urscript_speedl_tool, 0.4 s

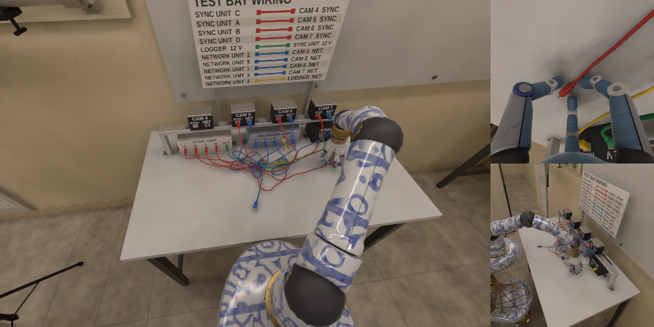R 398 708 606, 13 99 5, -52 2 86, 31, tips 0 -24 146, 19 11 145, -21 12 147. Base. Head -8 50. Camera 1524, 0 77 64, 100 0 0

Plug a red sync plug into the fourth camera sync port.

speedl(in_tool([-0.001, 0.002, -0.074, 0.00, 0.00, 0.00]), a=5)
rq_move(192)
set_thumb([0.000, 0.000, 0.000])
set_index([-0.003, -0.001, 0.000])
set_middle([0.000, 0.000, 0.000])
set_base([0.000, 0.000, 0.000])
set_head([0.00, 0.00])
